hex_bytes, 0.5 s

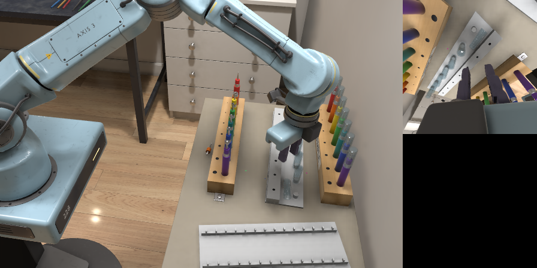R 202 579 594, -1 100 -1, -78 -1 -63, 26. Camera 684, 0 67 74, 100 -1 0

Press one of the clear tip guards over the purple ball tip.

8CC6DE92F800800800A50
